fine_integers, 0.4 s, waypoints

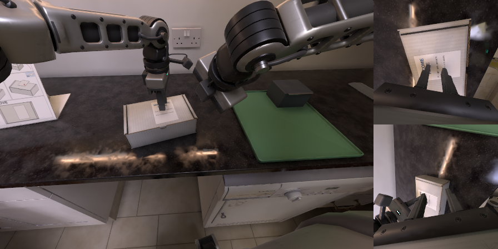R 404 -150 164, 55 3 -83, -78 -34 -53, 47. L 510 -44 98, 1 0 -100, -95 31 -1, 28. Base. Head -15 46. Camera 117 -21 391, 67 -18 -72, -26 -96 0
40412,-14987,16396,-22261,15439,-6412,4700,51024,-4429,9780,-18451,25304,-42,2785,0,0,0,-2674,8005

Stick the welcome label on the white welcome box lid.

40492,-24299,17278,-25528,13907,-4748,5600,48412,-4537,8272,-18476,25327,-22,2785,-4,1,0,-2652,7997
